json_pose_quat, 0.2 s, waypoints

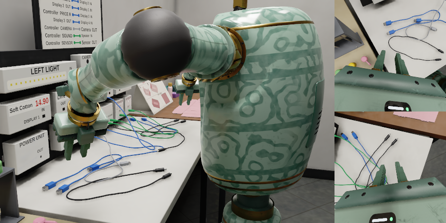R 427 -466 132, 32 -39 -86, -78 -62 -1, 28. L 366 354 153, 45 -26 -86, -50 -87 0, 28. Base. Camera -165 936 425, 43 -88 -22, -90 -44 0
{"right": {"position": [0.427, -0.466, 0.132], "rotation": [0.111, 0.868, -0.420, 0.238], "gripper": 0.028}, "left": {"position": [0.366, 0.354, 0.153], "rotation": [0.070, 0.931, -0.249, 0.259], "gripper": 0.028}, "base": [0.000, 0.000, 0.000]}

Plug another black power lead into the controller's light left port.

{"right": {"position": [0.435, -0.483, 0.127], "rotation": [0.133, 0.828, -0.494, 0.229]}}
